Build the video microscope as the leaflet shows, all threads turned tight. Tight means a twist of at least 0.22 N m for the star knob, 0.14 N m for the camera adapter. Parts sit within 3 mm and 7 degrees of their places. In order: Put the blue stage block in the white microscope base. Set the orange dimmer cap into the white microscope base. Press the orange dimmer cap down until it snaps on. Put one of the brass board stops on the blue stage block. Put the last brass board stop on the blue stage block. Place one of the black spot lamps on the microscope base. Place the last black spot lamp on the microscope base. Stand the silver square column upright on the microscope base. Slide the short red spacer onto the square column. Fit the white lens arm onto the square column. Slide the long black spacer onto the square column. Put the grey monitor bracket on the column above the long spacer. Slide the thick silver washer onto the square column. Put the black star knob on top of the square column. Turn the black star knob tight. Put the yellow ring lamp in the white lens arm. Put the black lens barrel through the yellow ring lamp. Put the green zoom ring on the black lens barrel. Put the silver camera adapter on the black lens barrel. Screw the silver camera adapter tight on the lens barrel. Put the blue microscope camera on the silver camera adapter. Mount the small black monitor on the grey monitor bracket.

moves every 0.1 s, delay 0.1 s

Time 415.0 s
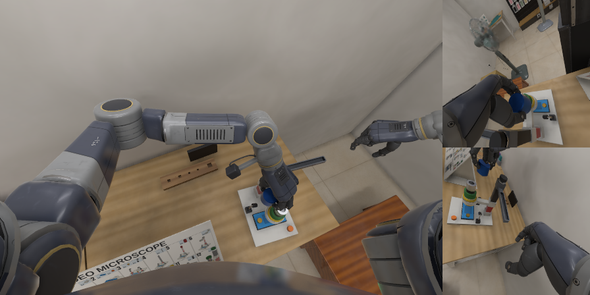C561 R617639326499600500407499537034t515513624i515580625m506543574r490540566l479539560e626576246 L539642289498600503439496579038t515481624i524428625m506427625r490458556l478458551e447587314 E500560

L527498486500515499500e541496495
L515507491500509499500e525502494
L505514495500504500500t504471492m499514495r500499499
L499514499
L498508500
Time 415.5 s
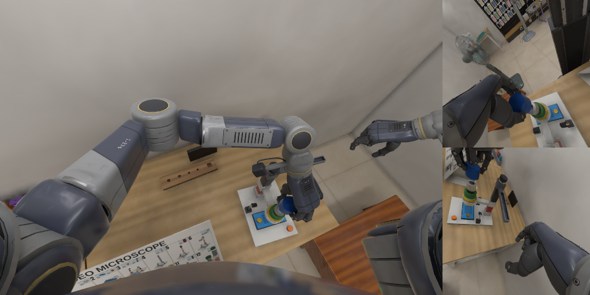C561 R616639326499600500407499537034t515513624i515580625m506543574r490540566l479539560e626576246 L550643284499600503457497590038t515481624i524428625m506427625r490458556l478458551e466586313 E500560

hold
hold
L499502498501500500500
L498505498502499501500
L498506498
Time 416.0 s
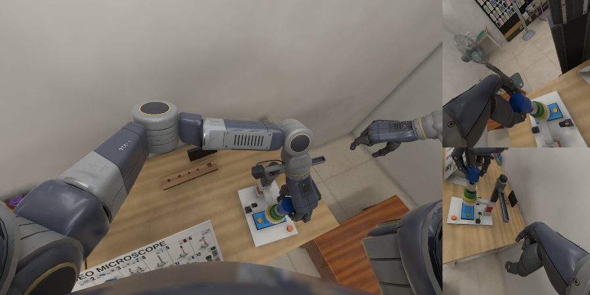C561 R616639326499600500407499537034t515513624i515580625m506543574r490540566l479539560e626576246 L550646284499600504456496590038t516481624i524428625m505427625r490457556l478458551e466587312 E500560

L498504498500500500500
L499503499
L499503499t502471491
L499503499
L499504499
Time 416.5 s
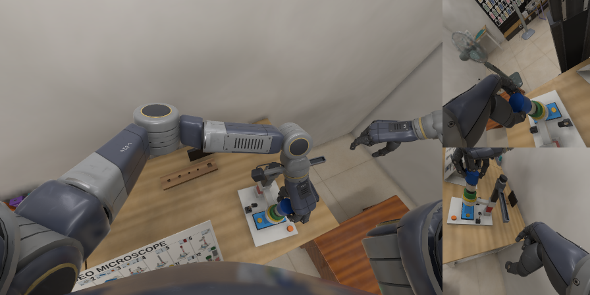C561 R616639326499600500407499537034t515513624i515580625m506543574r490540566l479539560e626576246 L550649284498600504456495590038t516481624i524428625m505427625r490457556l478458551e467588311 E500560

hold
hold
hold
L498502499
L498504499
L499503499
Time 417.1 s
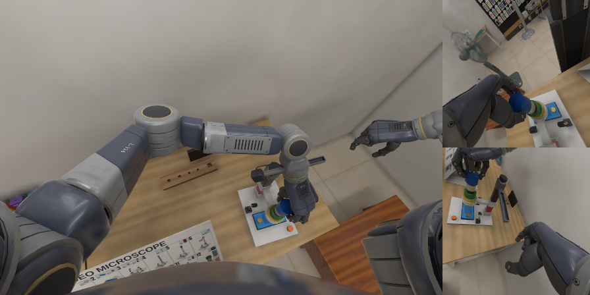C561 R616639326499600500407499537034t515513624i515580625m506543574r490540566l479539560e626576246 L550650284498600504456495590038t515481624i524428625m505427625r490457556l478458551e467589311 E500560

hold
Lt501471492
hold
L499500499t501478495i499512498m500510497
Lt501492499i500504499m500504499
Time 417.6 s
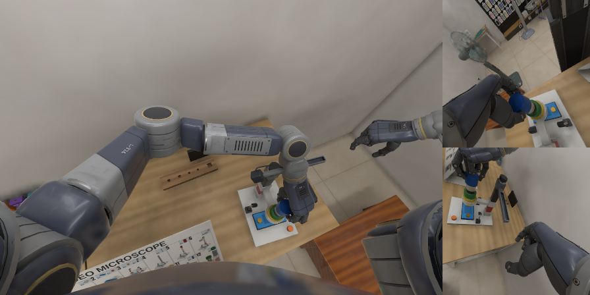C561 R616639326499600500407499537034t515513624i515580625m506543574r490540566l479539560e626576246 L550652284498600504456495590038t515481624i524428625m505427625r490457556l478458551e467590310 E500560

Lt501501500i500499500m500499500
Lt501502500i499497500m500498500
Lt501502500i499496500m500497500
L498499499t500503500i500496500m500496500
Lt500508500i500491500m500491500r500502504l500501504
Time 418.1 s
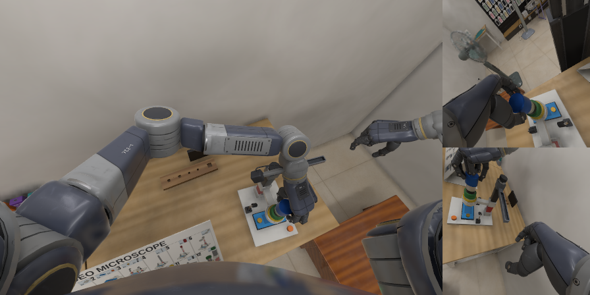C561 R616639326499600500407499537034t515513624i515580625m506543574r490540566l479539560e626576246 L550652284498600504456495590044t515484624i524425626m505425625r490457556l478458551e467590310 E500560

Lt500507500m501493500r500501504l500501503
Lt500504500r500502507l501502506
Li500499500l500501503
Lm500499500r500500504l500500503
Lr500500502l500500502
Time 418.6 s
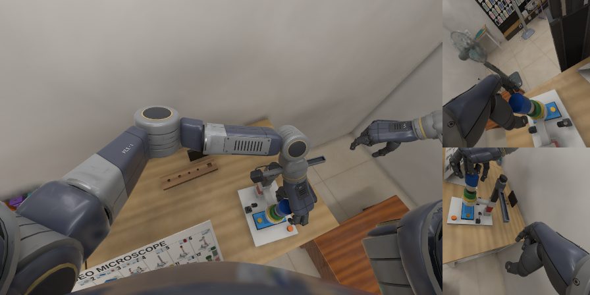C561 R616639326499600500407499537034t515513624i515580625m506543574r490540566l479539560e626576246 L550652284498600504456495590059t515491624i524416626m506417625r490460563l478461557e466590311 E500560

Lr500500502l501501502
Lr500500502l501500501
Ll501500501
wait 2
Rt500499500i500501500m500500501
Rt500494501i502508502m500501512
Rt500485501i505517501m499510532
Rt500480499i506518499m499538546
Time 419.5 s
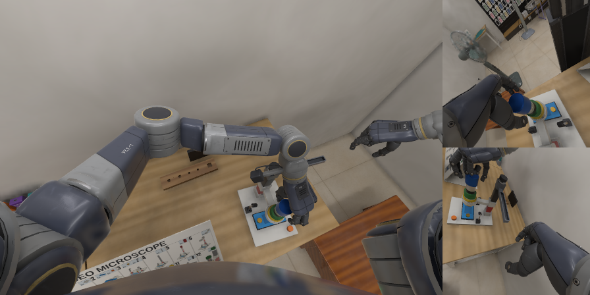C561 R616639326499600500407499537037t515511625i515583626m506543577r490540566l479539560e626576246 L550652284498600504456495590059t515491624i524416626m506416625r490459566l479461559e466590311 E500560

Rt500482497i506516497m501559536
Rt500489498i504509499m501544517
Rm501524502
Ri501501500m500511500
hold
